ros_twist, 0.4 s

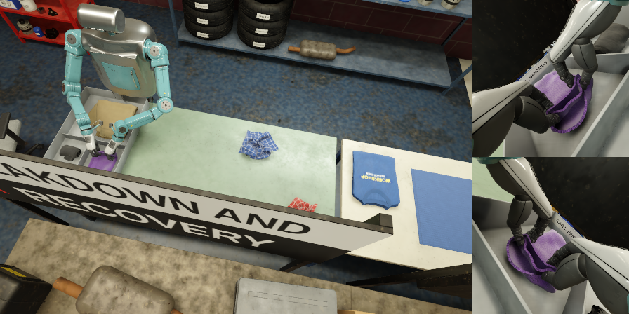R 567 -54 39, 7 12 -99, 95 29 11, 0, tips 16 43 123, 21 57 125, 4 56 125. L 571 37 39, 7 -14 -99, -95 30 -11, 0, tips 18 -42 123, 21 -58 125, 4 -54 124. Base. Camera 1240 846 1585, -46 -4 -89, -17 98 5

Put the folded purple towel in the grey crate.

right_twist: {linear: {x: -0.003, y: -0.001, z: -0.013}, angular: {x: 0.00, y: 0.09, z: 0.01}}
right_gripper: {position: 0.000}
right_thumb: {thumb_x: -0.002, thumb_y: -0.002, thumb_z: 0.003}
right_index: {index_x: 0.000, index_y: 0.000, index_z: 0.000}
right_middle: {middle_x: 0.000, middle_y: 0.000, middle_z: 0.000}
left_twist: {linear: {x: -0.002, y: -0.001, z: -0.015}, angular: {x: 0.04, y: 0.09, z: 0.02}}
left_gripper: {position: 0.000}
left_thumb: {thumb_x: 0.000, thumb_y: 0.000, thumb_z: 0.000}
left_index: {index_x: 0.000, index_y: 0.000, index_z: 0.000}
left_middle: {middle_x: 0.000, middle_y: 0.000, middle_z: 0.000}
cmd_vel: {linear: {x: 0.000, y: 0.000}, angular: {z: 0.000}}
